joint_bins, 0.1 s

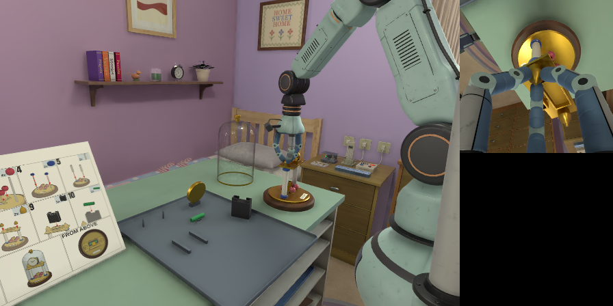R joints 16 18 114 1 44 30, 418 -121 1025, 0 -1 -100, 68 -73 0, 13, tips 0 -15 145, 11 8 146, -12 8 146. Torso joints 317. Base. Camera -68 681 1298, 66 -70 -27, -72 -69 3

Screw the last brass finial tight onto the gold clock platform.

128 128 128 128 128 172 0 128 128 128 128 128 128 128 128 128 128 128 128 128
